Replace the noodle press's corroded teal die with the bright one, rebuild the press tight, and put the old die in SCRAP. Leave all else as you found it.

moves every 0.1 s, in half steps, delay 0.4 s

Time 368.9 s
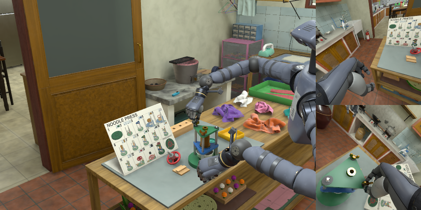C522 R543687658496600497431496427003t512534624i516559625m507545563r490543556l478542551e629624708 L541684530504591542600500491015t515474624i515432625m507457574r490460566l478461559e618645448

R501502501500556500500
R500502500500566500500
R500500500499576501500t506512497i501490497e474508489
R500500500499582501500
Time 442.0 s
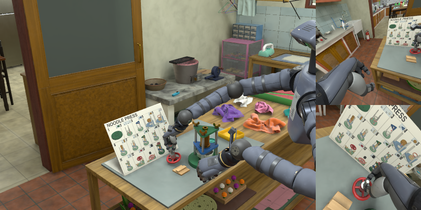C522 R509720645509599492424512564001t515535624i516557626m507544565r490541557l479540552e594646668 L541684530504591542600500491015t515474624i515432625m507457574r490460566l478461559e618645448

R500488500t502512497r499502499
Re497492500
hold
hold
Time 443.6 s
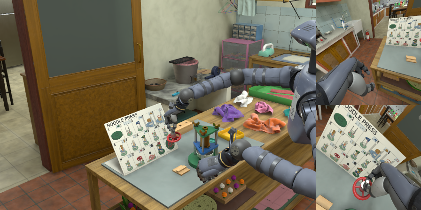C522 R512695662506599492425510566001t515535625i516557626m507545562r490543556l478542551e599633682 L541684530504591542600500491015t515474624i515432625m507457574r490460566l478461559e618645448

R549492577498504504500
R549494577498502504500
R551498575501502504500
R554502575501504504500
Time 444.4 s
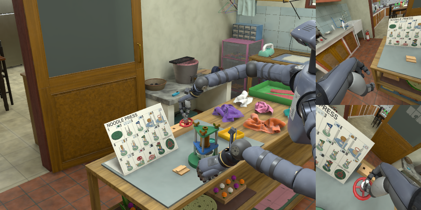C522 R532691696499600491428506569001t515535625i516557626m507545562r490543556l478542551e626630706 L541684530504591542600500491015t515474624i515432625m507457574r490460566l478461559e618645447

R557516570501504504500
R557520567501504504500
R559526563500502503500
R560530562500502503500
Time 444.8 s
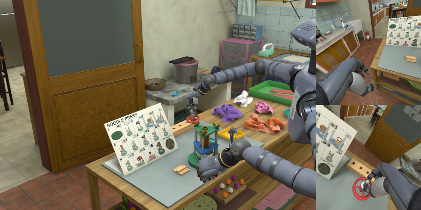C522 R544693712496599490429504570001t515535625i516557626m507545562r490543556l478542551e641629712 L541684530504591542600500491015t515474624i515432625m507457574r490460566l478461559e618645448

R559536557501502504500
R558542550500504506500
R553546536
R544548522
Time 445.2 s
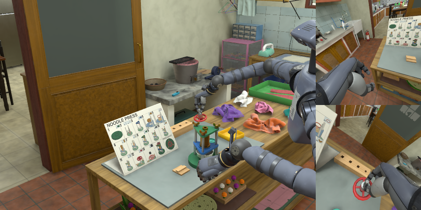C522 R557699727493599490430502572001t515535625i516557626m507545562r490543556l478542551e655629715 L541684530504591542600500491015t515474624i515432625m507457574r490460566l478461559e618645448

R532544509
R521538503
R511526501
R503516497
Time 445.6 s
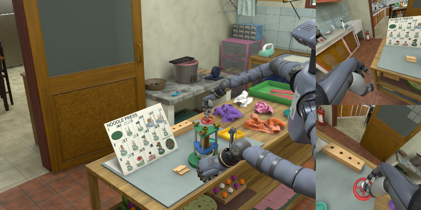C522 R569709737490599490431501573001t515535625i516557626m507545562r490543556l478542551e664630716 L541684531504591542600500491015t515474624i515432625m507457574r490460566l478461559e618645448

R500506497
hold
R500498500
hold
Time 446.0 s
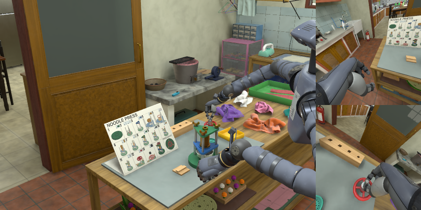C522 R573717738490599490432500573001t515535625i516557626m507545562r490543556l478542551e666631715 L541684530504591542600500491015t515474624i515432625m507457574r490460566l478461559e618645448

hold
hold
hold
hold
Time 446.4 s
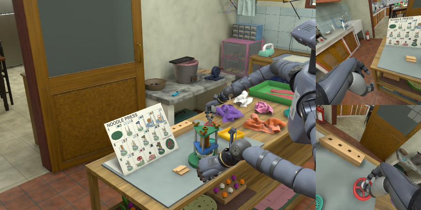C522 R573717738490599490432500573001t515535625i516557626m507545562r490543556l478542551e665632715 L541684530504591542600500491015t515474624i515432625m507457574r490460566l478461559e618645448

hold
R499504499
R496510496
R493510495503500500500
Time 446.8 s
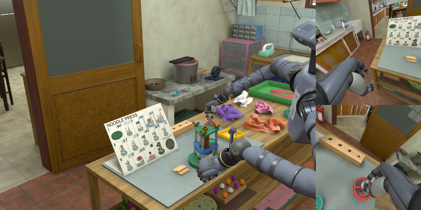C522 R573717738490599490432501573001t515535625i516557626m507545562r490543556l478542551e665632715 L541684530504591542600500491015t515474624i515432625m507457574r490460566l478461559e618645448

R492508494506500498500t502512496e482500500
R489504491511500488500e470502500
R484502485517500480500
R479506479524500473500
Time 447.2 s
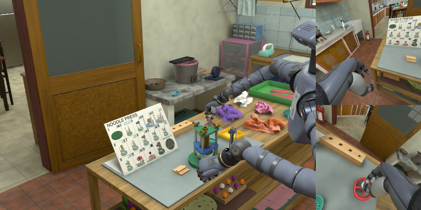C522 R572719737490599490431500573001t515535625i516557626m507545562r490543556l478542551e664632715 L541684530504591542600500491015t515474624i515432625m507457574r490460566l478461559e618645448

R475508474530500468500
R472510474535500464500
R472508474535500464500
R473506473535500464500
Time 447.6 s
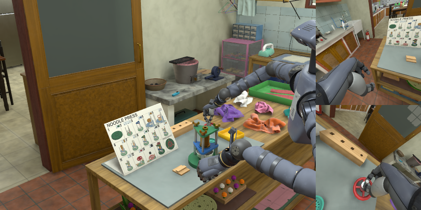C522 R570721735501600500432500573001t516535624i516557626m507545562r490543556l478542551e659633715 L541684530504591542600500491015t515474624i515432625m507457574r490460566l478461559e618645448

R475510474533500465500
R475512474527500470500
R475516474520500477500e429520459
R476518476511500488500e450514467
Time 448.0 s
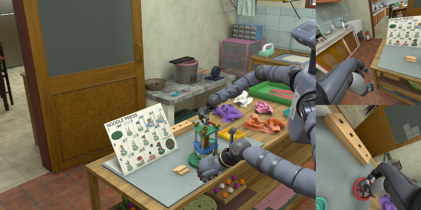C522 R565722731527593525432500573001t516535624i516557626m507545562r490543556l478542551e642638711 L541684530504591542600500491015t515474624i515432625m507457574r490460566l478461559e618645448

R479520479504500496500
R481524482
R483528483
R484532485
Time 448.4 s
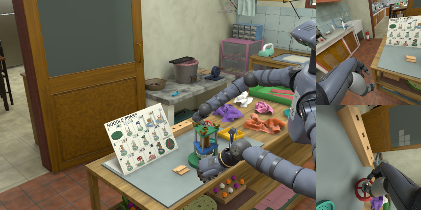C522 R559724725544580541432500573001t516535624i516557626m507545562r490543556l478542551e625643703 L541684530504591542600500491015t515474624i515432625m507457574r490460566l478461559e618645448

R487532488
R491526492
R496520496
R500510500
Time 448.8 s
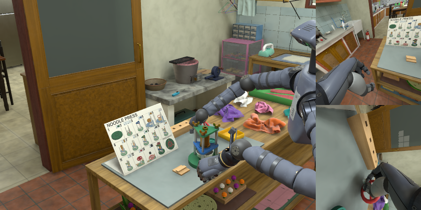C522 R555730721545579542432500573001t516535624i516557626m507545562r490543556l478542551e618647697 L541684530504591542600500491015t515474624i515432625m507457574r490460566l478461559e618645448

hold
hold
hold
Rt501506498i501495498
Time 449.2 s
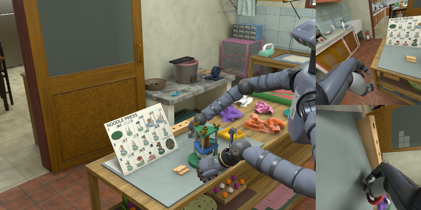C522 R553735720545579542432500573001t516535624i516557625m507545562r490543556l478542551e615651693 L541684530504591542600500491015t515474624i515432625m507457574r490460566l478461559e618645447

Rt501500500i500499500
Rt500499500i500501500
Rt500497500i500503500
Rt500497500i500504500
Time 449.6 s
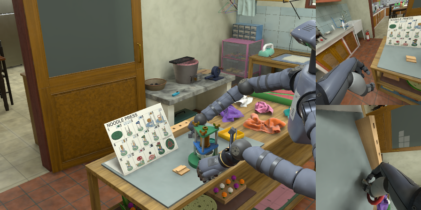C522 R553735720545579542432500573001t516535624i516557625m507545562r490543556l478542551e615651693 L541684530504591542600500491015t515474624i515432625m507457574r490460566l478461559e618645447

Rt499493500i499508500m500500502r500499502l500499501
Rt499489500i499512500m500497504r501497503l501497503
Rm500499507r500498506l501498505
Rm499500506r500499504
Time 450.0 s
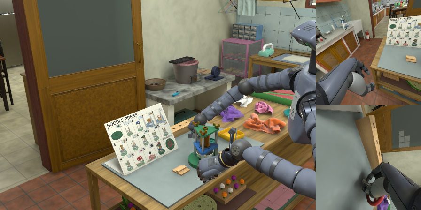C522 R554735720545579542432500573005t516532625i516559625m507545562r490543556l478542551e616652693 L541684530504591542600500491015t515474624i515432625m507457574r490460566l478461559e618645448

Rm499500506l500500502
Rm500500505r500500502l500500502
Rm500500502
Rm500501502r500500502
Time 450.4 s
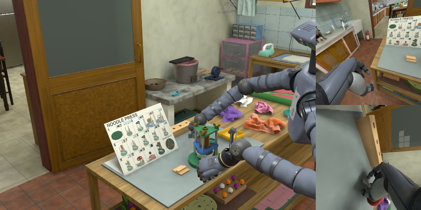C522 R554735720545579542432500573020t515522625i515571626m507543568r490540560l479539555e616652693 L541684530504591542600500491015t515474624i515432625m507457574r490460566l478461559e618645448

Rr500500502l501500502
R499492499r500500502
R496476496r500500502
R496458496499500501500r500500502l500500501
R497442497497500503500e511464525
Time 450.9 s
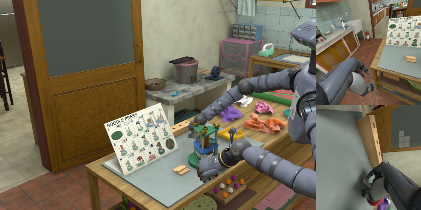C522 R554735720545579542432500573022t515521625i515572626m506544573r490541563l478539557e616652693 L541684530504591542600500491015t515474624i515432625m507457574r490460566l478461559e618645448

R504438504489500512500e533456540
R513442515474500525500e569454559
R523454523464498538500
R530470527459498541500
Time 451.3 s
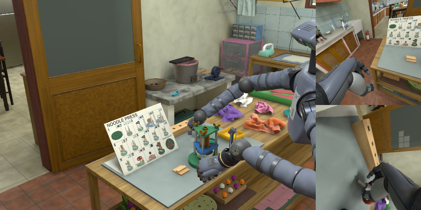C522 R553729719544580542432500573023t515521625i515573626m506544574r490540566l479539559e616649695 L541684530504591542600500491015t515474624i515432625m507457574r490460566l478461559e618645447

R531484529456500544500
R531494529456498544500
R531502529456498544500
R531508529456498544500
